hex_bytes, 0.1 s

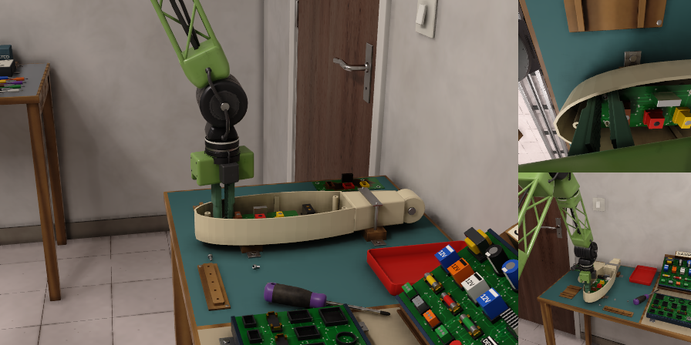R -68 576 1242, 0 100 0, 92 0 40, 12. Base. Camera 1414, 0 36 93, 100 0 0

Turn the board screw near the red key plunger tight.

7F78047FF800800729E24800800800
